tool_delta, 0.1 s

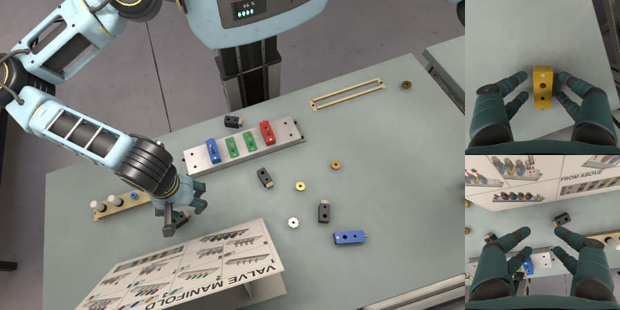R -190 592 170, 0 100 0, -99 0 -12, 35, tips 18 -25 131, 19 25 131, -19 25 131, -19 -25 131. L 538 739 216, 0 100 0, 96 0 -29, 46, tips 19 31 131, 19 -31 131, -19 -31 130, -19 31 131. Base. Camera 763, -12 89 43, 99 14 0

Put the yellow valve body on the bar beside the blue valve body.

R500500500500500500499t500501500i500500500m500500500 L500500501500500500501t500500500i500500500m500500500r500500500 B500500500
